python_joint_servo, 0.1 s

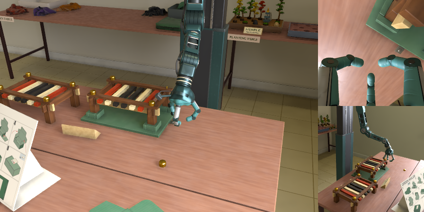R joints -12 7 69 -15 -38 -158, 460 65 806, 0 0 -100, -100 3 0, 38, tips 0 -28 136, 24 14 136, -24 14 136. Torso joints 835. Base. Camera 1517 385 1466, -82 -32 -47, -36 93 0
arm.servo_j([-0.214, 0.113, 1.212, -0.255, -0.663, -2.753])
arm.gripper.move(0.038)
arm.move_thumb(0.000, -0.028, 0.136)
arm.move_index(0.024, 0.014, 0.136)
arm.move_middle(-0.024, 0.014, 0.136)
torso.move(0.835)
base.move(0.000, 0.000, 0.000)

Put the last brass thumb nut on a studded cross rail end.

arm.servo_j([-0.210, 0.134, 1.176, -0.254, -0.653, -2.754])
base.move(0.021, 0.000, 0.000)
